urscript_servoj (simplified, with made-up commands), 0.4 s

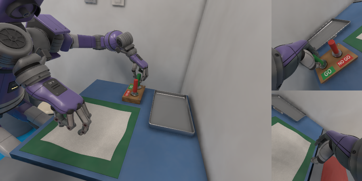R joints 138 63 -85 141 -112 87 -102, 451 -167 123, 0 0 -100, 100 0 0, 48, tips 15 15 125, 24 78 126, 6 77 126, -10 40 66. L joints 96 73 -49 118 66 -73 36, 536 295 80, 0 0 -100, -99 11 0, 14, tips 15 -31 125, 24 -60 125, 5 -59 125, -10 -43 56. Torso joints 244. Base. Camera 661 -401 397, -17 86 -48, 97 24 9
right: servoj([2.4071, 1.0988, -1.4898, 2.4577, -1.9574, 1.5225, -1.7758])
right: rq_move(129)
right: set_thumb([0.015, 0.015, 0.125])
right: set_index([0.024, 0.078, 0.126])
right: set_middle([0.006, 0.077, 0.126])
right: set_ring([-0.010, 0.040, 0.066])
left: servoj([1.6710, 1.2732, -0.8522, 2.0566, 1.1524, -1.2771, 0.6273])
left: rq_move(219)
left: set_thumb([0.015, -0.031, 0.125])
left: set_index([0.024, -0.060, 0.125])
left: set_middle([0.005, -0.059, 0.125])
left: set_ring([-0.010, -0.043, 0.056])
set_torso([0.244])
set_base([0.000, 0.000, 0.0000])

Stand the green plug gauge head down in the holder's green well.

left: servoj([1.6725, 1.2732, -0.8512, 2.0569, 1.1535, -1.2787, 0.6272])
left: rq_move(199)
left: set_thumb([0.015, -0.027, 0.125])
left: set_index([0.024, -0.065, 0.126])
left: set_middle([0.005, -0.064, 0.125])
left: set_ring([-0.010, -0.041, 0.056])
